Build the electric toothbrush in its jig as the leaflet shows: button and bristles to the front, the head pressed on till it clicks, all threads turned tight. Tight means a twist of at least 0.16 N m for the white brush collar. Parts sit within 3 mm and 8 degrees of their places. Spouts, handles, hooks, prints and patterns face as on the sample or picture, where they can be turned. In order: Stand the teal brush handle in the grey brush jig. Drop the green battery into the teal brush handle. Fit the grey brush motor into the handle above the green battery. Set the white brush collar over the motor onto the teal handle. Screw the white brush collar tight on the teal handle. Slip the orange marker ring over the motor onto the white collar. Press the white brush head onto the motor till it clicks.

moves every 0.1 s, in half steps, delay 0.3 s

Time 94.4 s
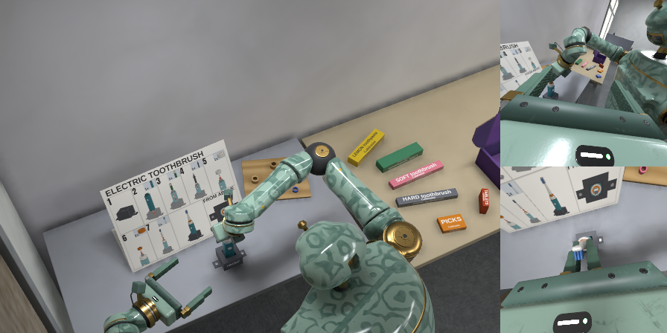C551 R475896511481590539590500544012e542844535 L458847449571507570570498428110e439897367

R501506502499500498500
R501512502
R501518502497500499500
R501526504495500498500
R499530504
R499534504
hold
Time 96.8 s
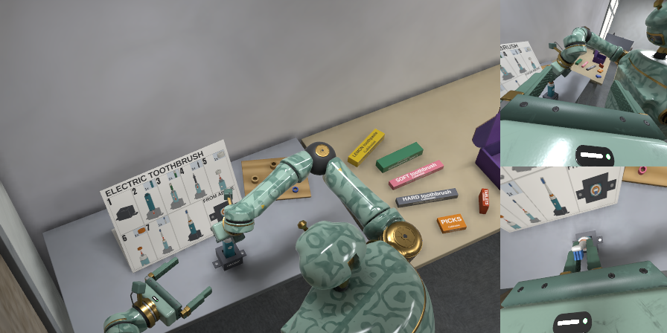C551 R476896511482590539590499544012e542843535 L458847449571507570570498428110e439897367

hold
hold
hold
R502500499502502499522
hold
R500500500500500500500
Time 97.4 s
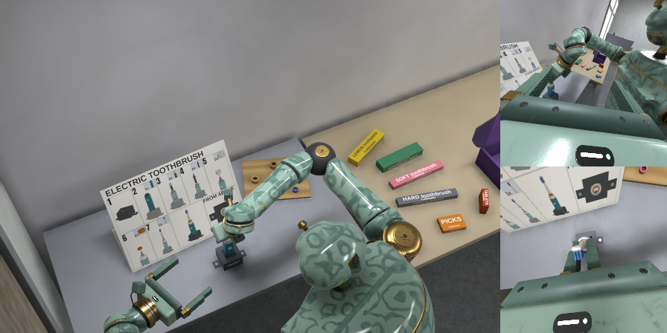C551 R476897511481590539590500544012e542844535 L458847449571507570570498428110e439897367

hold
hold
hold
R503482497
R504464492500500500505
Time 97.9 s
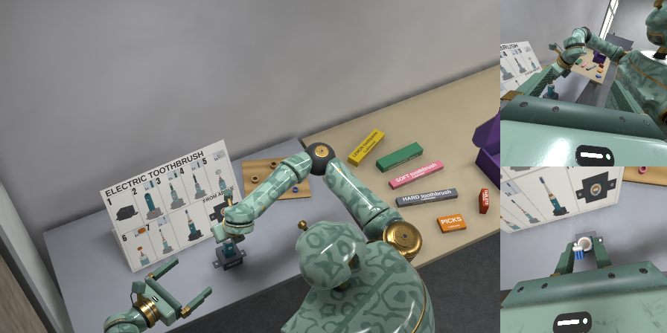C551 R475897511482590539590499544034e541843535 L458847449571507570570498428110e439897367

R509438484
R512420474500500500517
R519414464
R521422457500500500507
R519442464
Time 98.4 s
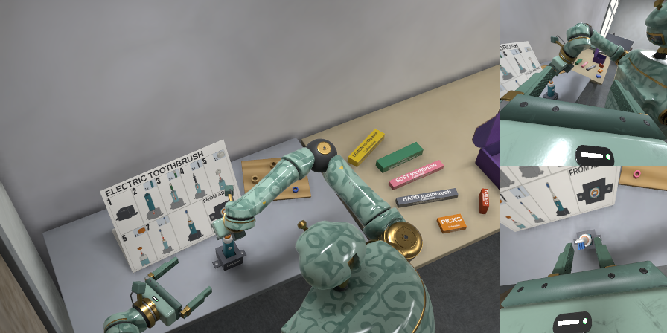C551 R477887509482590539590499544052e542839534 L458847449571507570570498428110e439897367

R514462474
R508482487
hold
hold
hold
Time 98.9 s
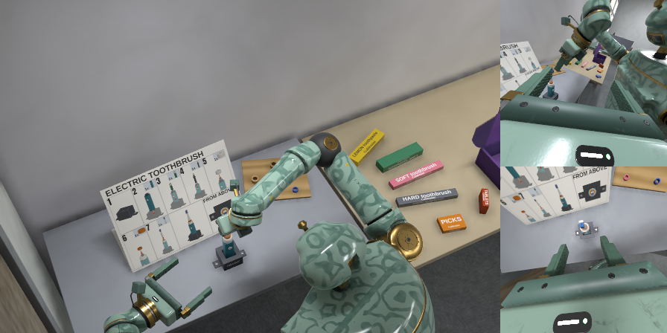C551 R481871500481590539590500544060e543826529 L458847449571507570570498428110e439897367

hold
hold
hold
hold
hold
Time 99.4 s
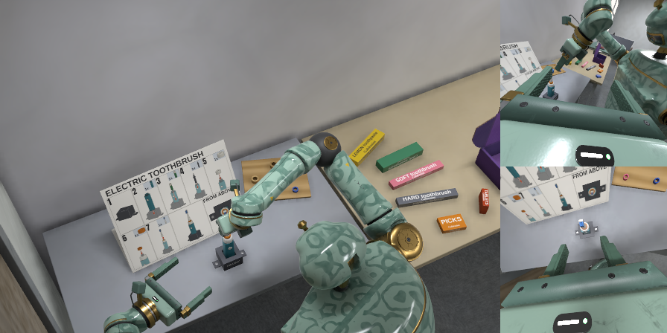C551 R481871500482590539590499544060e543826528 L458847449571507570570498428110e439897367

hold
hold
hold
hold
hold
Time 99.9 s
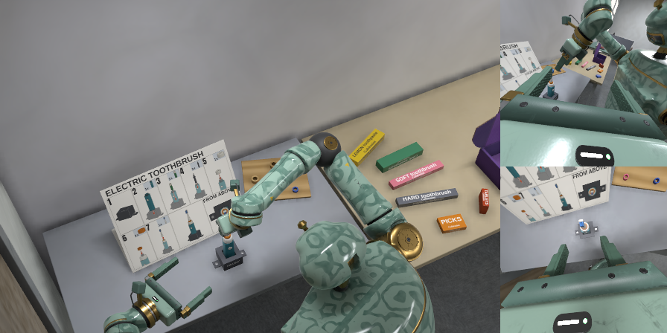C551 R481871500482590539590499544060e543826528 L458847449571507570570498428110e439897367

done
